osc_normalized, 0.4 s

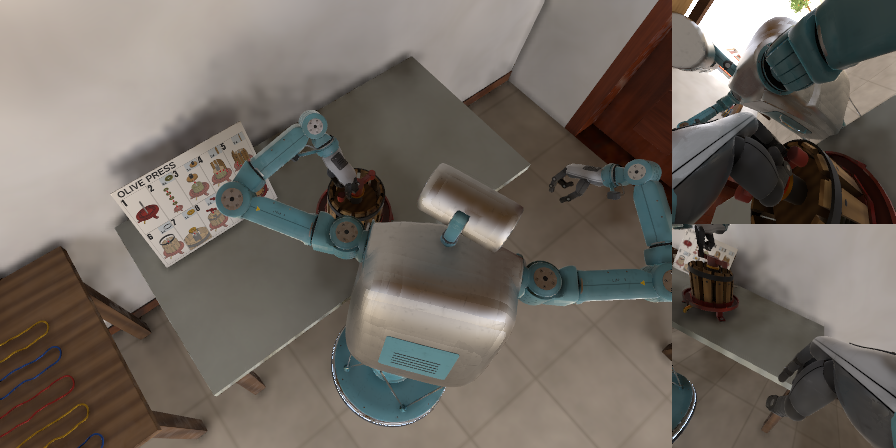R 460 -322 946, -26 23 -94, 64 77 1, 14, tips 15 26 124, 15 67 125, 6 44 74. L 289 284 976, -7 -13 -99, 46 87 -15, 0, tips 21 -44 81, 15 -62 128, 6 -43 74. Base. Camera -347 160 2107, 42 10 -90, 25 -97 1

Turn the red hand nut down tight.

[0.000, 0.000, 0.000, 0.000, 0.000, 0.000, 0.71, 0.000, 0.000, 0.000, 0.000, 0.000, 0.000, 0.000, 0.000, 0.000, 0.007, 0.012, 0.001, 0.000, 0.000, 0.000, 1.00, 0.000, 0.000, 0.000, 0.011, 0.045, -0.014, 0.000, 0.000, 0.000, 0.000, 0.000, 0.000]
